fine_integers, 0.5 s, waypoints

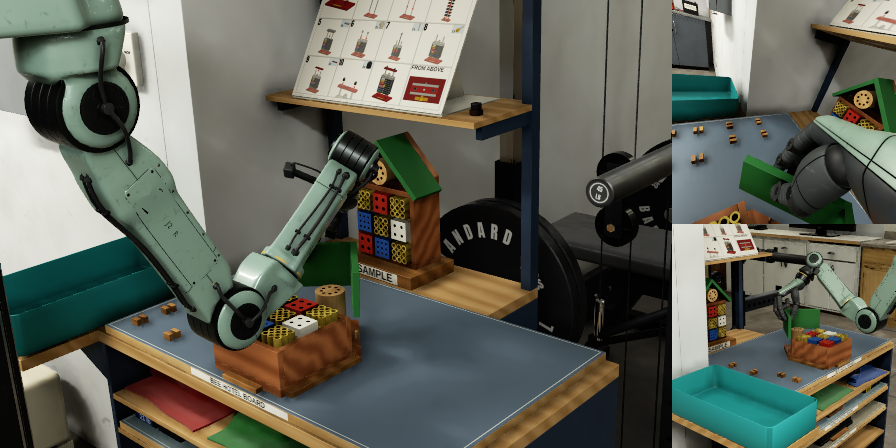R 461 337 882, -32 11 -94, 31 95 0, 6, tips 19 42 148, 31 67 150, 6 67 150, -13 51 67. Base. Camera 24 -1225 1473, 29 90 -32, 94 -32 -6
46123,33734,88220,-4438,-27613,-830,583,1930,4197,14835,3087,6675,14986,643,6707,15002,-1336,5131,6735,0,0,0

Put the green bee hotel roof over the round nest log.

45873,33598,84685,-4523,-27892,-674,0,2276,7142,13634,2780,5205,14395,695,5222,14273,-1331,5048,6788,10,0,-1
